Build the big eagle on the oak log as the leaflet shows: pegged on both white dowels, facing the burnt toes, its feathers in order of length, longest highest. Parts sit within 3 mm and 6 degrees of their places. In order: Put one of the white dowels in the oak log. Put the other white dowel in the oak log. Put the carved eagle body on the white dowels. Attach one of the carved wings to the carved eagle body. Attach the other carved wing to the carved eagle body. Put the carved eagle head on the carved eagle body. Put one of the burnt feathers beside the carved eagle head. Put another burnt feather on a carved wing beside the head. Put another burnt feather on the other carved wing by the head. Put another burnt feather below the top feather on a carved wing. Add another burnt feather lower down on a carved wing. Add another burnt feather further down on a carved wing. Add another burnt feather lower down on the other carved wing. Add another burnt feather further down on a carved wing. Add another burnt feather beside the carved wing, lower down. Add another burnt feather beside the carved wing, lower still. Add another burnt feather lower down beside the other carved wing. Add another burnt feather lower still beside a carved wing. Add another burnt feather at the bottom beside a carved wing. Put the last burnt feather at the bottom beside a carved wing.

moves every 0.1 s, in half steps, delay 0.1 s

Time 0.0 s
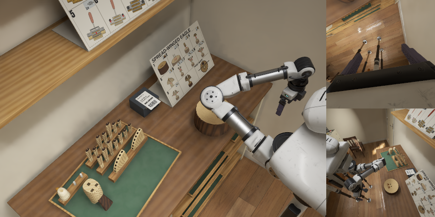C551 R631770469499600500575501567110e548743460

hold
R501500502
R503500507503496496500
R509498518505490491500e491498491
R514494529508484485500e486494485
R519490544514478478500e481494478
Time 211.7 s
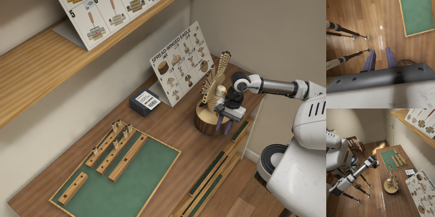C551 R554771433477593470417498556028e656732438

B493530500
B494524500
B496518500
B498512500
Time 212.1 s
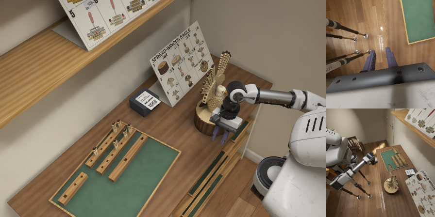C551 R551771425477593470417498556028e652732429

hold
hold
R501500502
hold
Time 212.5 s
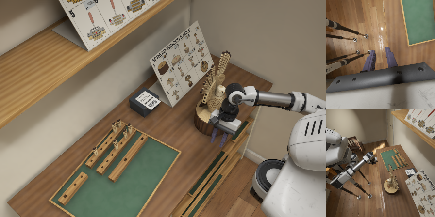C551 R550771424477592469417498556028e651732428

hold
R482504504502500499500
R461510512504500498500
R434518520505500497500e439494553
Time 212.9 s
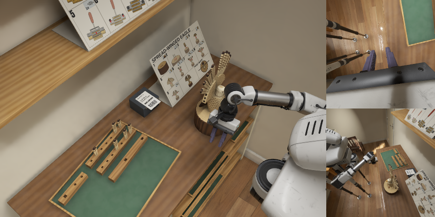C551 R546772425478593471417498556028e648730430

R413522526508500494500e411502573
R389528533510498493500e381516590
R371532537513498494500e362508581
R363536538513500494500e355496562
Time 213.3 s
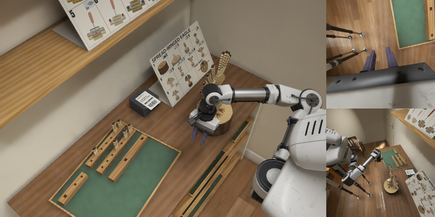C551 R525778431483596476416499555028e625732447

R362536541513500494500e351506551
R362534541513500494500e347520542
R360536540514500493500e347518527
R360536540514500493500
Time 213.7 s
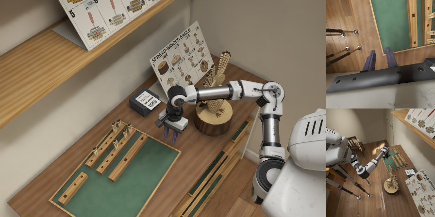C551 R493787441490598485416499554028e593734455

R361536539513498494500
R362536541513498494500
R362538541513500494500
R364536540513500494500
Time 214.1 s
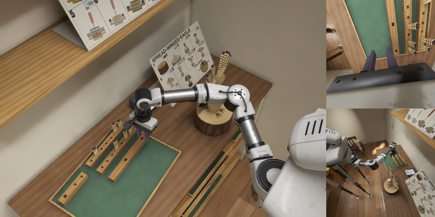C551 R468793448495600492415500553028e561737452

R371534537511500495500
R391532532511500495500
R414532528509500496500
R441534519
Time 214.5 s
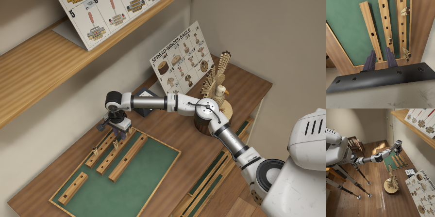C551 R445800455500600499415500553028e534744439

R464534513504500500500
R484528508
R494520505
hold
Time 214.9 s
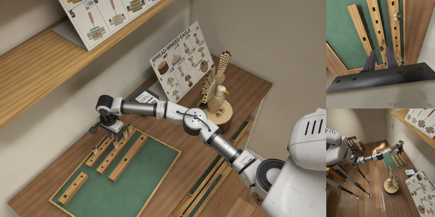C551 R440806457500600501415499553028e528748435

R500504500
hold
hold
R502522504500498500500
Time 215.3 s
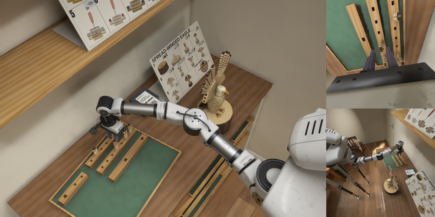C551 R440806457500600501415499553028e528748435

R504544509
R504560509
R503560505
R501548502
